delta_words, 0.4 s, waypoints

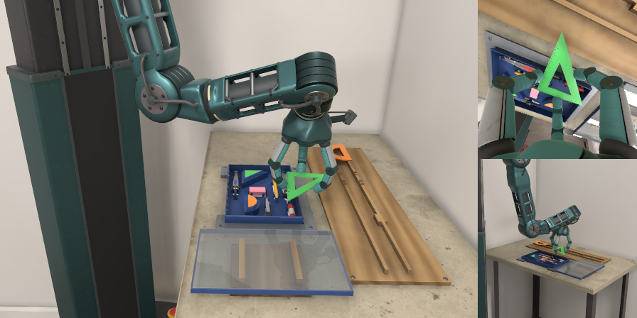R 128 372 738, -1 99 11, -15 11 -98, 57, tips 0 -35 152, 33 19 152, -32 18 152. Base. Camera 427, 1 41 91, 100 -2 0

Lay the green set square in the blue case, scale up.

R left 71 away 76 tipaway 4 ccw 3 tipleft 1 close 15t500506499i490494497m508497498
